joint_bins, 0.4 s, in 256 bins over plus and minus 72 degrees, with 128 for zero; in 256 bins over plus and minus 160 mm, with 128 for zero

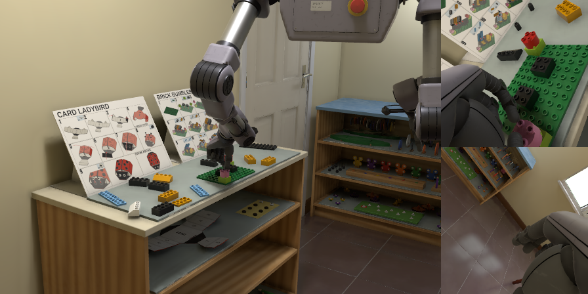R joints -19 6 125 158 68 -166, 376 -259 971, 3 -32 -95, 96 -24 11, 96, tips 15 -12 123, 26 105 124, 5 106 125, -16 106 122, -40 102 103. L joints -48 10 106 -36 -39 76, 169 376 861, 0 0 -100, -74 -67 0, 3, tips 15 -34 108, 22 -60 109, 5 -43 73, -11 -40 65, -27 -37 59. Torso joints 635. Base. Camera -1349 -169 1361, 91 33 -25, 35 -94 1

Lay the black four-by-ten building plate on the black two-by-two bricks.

128 128 128 128 128 128 255 128 128 128 128 128 128 128 128 128 128 128 128 128 128 128 128 128 129 128 128 128 16 128 128 128 128 128 128 128 128 128 128 128 128 128 128 128 128 128 128 128
